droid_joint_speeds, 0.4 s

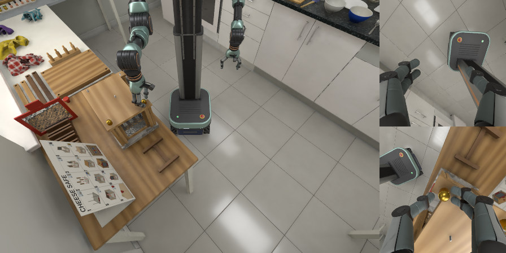R joints 31 -4 73 -4 -105 20, 575 -207 1041, 0 0 -100, 95 -32 0, 31, tips 0 -25 146, 12 24 147, -12 24 147. L joints -48 12 108 9 -60 94, 115 289 829, 0 0 -100, 1 -100 0, 90, tips 0 54 145, 12 -53 147, -12 -53 147. Torso joints 932. Base. Camera 1136 29 1734, -51 -2 -86, 0 100 -2

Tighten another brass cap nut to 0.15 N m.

[0.00, 0.01, 0.00, -0.01, 0.01, -2.07, 0.75, 0.000, 0.000, 0.000, 0.000, 0.000, 0.000, 0.000, 0.000, 0.000, 0.00, 0.00, 0.00, 0.00, 0.00, 0.00, 0.29, 0.000, 0.000, 0.000, 0.000, 0.000, 0.000, 0.000, 0.000, 0.000, 0.000, 0.000, 0.000, 0.000]
